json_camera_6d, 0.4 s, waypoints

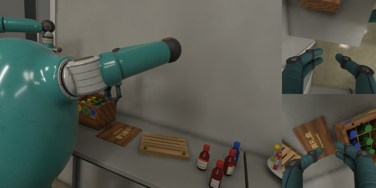R -152 30 1057, -18 91 36, -71 -38 60, 28, tips 0 -23 146, 12 22 147, -12 22 147. L -534 -146 1178, -11 95 29, -31 25 -92, 28, tips 0 23 145, 12 -22 147, -12 -22 146. Base. Camera 541, 12 -95 -29
{"right": {"position": [-0.152, 0.030, 1.057], "rotation": [-0.683, 0.147, -0.716, -0.708, -0.377, 0.598], "gripper": 0.028, "thumb": [0.000, -0.023, 0.146], "index": [0.012, 0.022, 0.147], "middle": [-0.012, 0.022, 0.147]}, "left": {"position": [-0.534, -0.146, 1.178], "rotation": [0.946, 0.186, -0.266, -0.307, 0.247, -0.919], "gripper": 0.028, "thumb": [0.000, 0.023, 0.145], "index": [0.012, -0.022, 0.147], "middle": [-0.012, -0.022, 0.146]}, "base": [0.000, 0.000, 0.000]}

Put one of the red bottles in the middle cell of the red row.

{"right": {"position": [-0.017, 0.068, 0.992], "rotation": [-0.724, 0.124, -0.678, -0.665, -0.385, 0.640], "gripper": 0.028, "thumb": [0.000, -0.023, 0.146], "index": [0.012, 0.022, 0.147], "middle": [-0.012, 0.022, 0.147]}, "left": {"position": [-0.534, -0.146, 1.178], "rotation": [0.945, 0.188, -0.267, -0.309, 0.248, -0.918], "gripper": 0.028, "thumb": [0.000, 0.023, 0.145], "index": [0.012, -0.021, 0.147], "middle": [-0.012, -0.021, 0.146]}, "base": [0.000, 0.000, 0.000]}
